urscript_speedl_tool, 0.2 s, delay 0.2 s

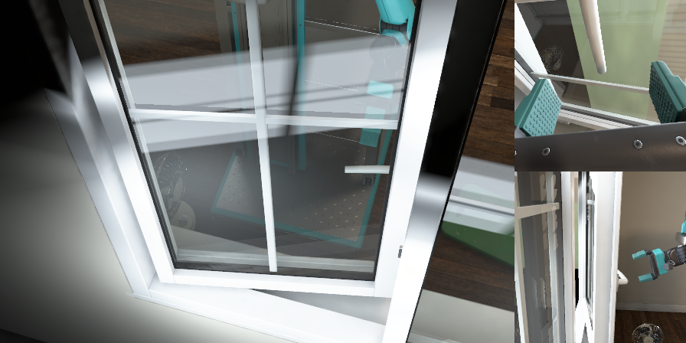R 173 1329 987, -25 34 -91, -3 -94 -34, 94. Camera 2474, -5 83 56, 100 5 0

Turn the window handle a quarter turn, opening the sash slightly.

speedl(in_tool([0.002, -0.001, -0.002, 0.00, 0.00, 0.00]), a=5)
rq_move(0)
